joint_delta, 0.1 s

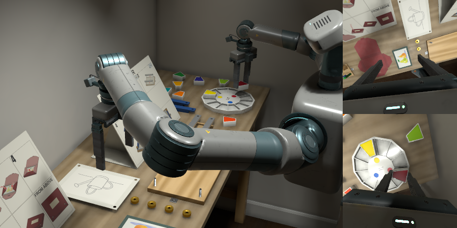R joints 70 74 -64 86 -96 96 31, 555 -615 72, 0 0 -100, -36 -93 0, 53. L joints 137 63 -121 105 113 -97 39, 514 423 279, 0 0 -100, 0 -100 0, 128. Torso joints 618. Base. Camera -204 1402 1052, 43 -77 -47, -87 -49 2

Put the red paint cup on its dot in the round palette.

R495506500505504497501496 B500500500
